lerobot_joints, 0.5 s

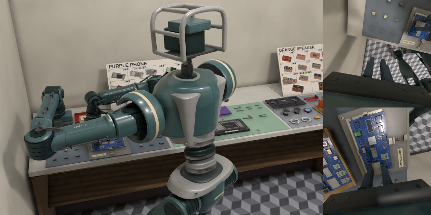R joints 71 -12 -84 61 -111 89 12, 445 136 44, 0 1 -100, -87 50 0, 22. L joints 80 72 -77 114 89 -95 12, 398 332 156, -1 0 -100, -50 -87 0, 18. Torso joints 386. Base. Camera -716 888 953, 61 -63 -48, -71 -70 1
{"right_j1.pos": 70.7, "right_j2.pos": -11.9, "right_j3.pos": -83.7, "right_j4.pos": 61.0, "right_j5.pos": -111.3, "right_j6.pos": 88.9, "right_j7.pos": 12.0, "right_grip.pos": 20, "left_j1.pos": 80.1, "left_j2.pos": 71.7, "left_j3.pos": -77.4, "left_j4.pos": 114.2, "left_j5.pos": 88.9, "left_j6.pos": -94.6, "left_j7.pos": 12.3, "left_grip.pos": 17, "t1.pos": 386.0, "forward.pos": 0.0, "left.pos": 0.0, "turn_left.pos": 0.0}

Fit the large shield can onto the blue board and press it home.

{"right_j1.pos": 70.3, "right_j2.pos": -12.2, "right_j3.pos": -84.4, "right_j4.pos": 60.0, "right_j5.pos": -111.6, "right_j6.pos": 88.6, "right_j7.pos": 11.1, "right_grip.pos": 17, "left_j1.pos": 80.1, "left_j2.pos": 71.8, "left_j3.pos": -77.4, "left_j4.pos": 114.2, "left_j5.pos": 88.9, "left_j6.pos": -94.6, "left_j7.pos": 12.3, "left_grip.pos": 17, "t1.pos": 386.0, "forward.pos": 0.2, "left.pos": 0.0, "turn_left.pos": 0.0}
